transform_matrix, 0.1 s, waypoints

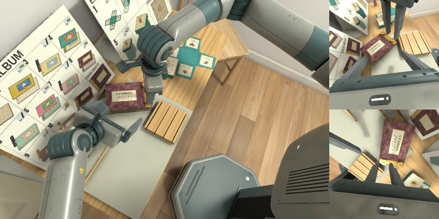R 587 -43 84, 0 0 -100, 64 -77 0, 37. L 629 62 85, 4 -72 -69, -100 -4 -2, 128. Base. Camera 433 277 732, 11 -42 -90, -86 -50 13
right matrix: 0.767 0.641 0.002 0.587 0.641 -0.767 -0.001 -0.043 0.001 0.001 -1.000 0.084; gripper: 0.037
left matrix: 0.017 -0.999 0.045 0.629 -0.694 -0.044 -0.719 0.062 0.720 -0.019 -0.694 0.085; gripper: 0.128
base: 0.000 0.000 0.000

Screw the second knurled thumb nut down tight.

right matrix: 0.647 0.763 0.001 0.586 0.763 -0.647 -0.002 -0.042 -0.001 0.002 -1.000 0.078
left matrix: 0.039 -0.998 0.043 0.629 -0.694 -0.058 -0.717 0.062 0.719 -0.002 -0.695 0.067
base: 0.000 -0.001 0.000
